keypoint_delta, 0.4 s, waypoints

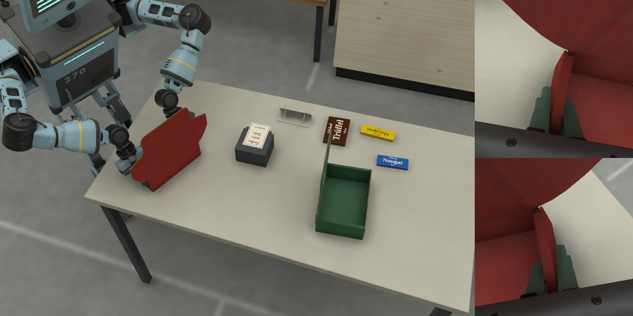R -446 1419 1026, 32 89 -32, -71 -1 -71, 9. L -283 1415 1187, 33 89 -33, -71 0 -70, 10. Base. Camera 1445, -6 78 62, 100 7 0

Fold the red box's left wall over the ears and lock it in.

R499504502499498491512498504 L502524498503500505497500498 B500500500
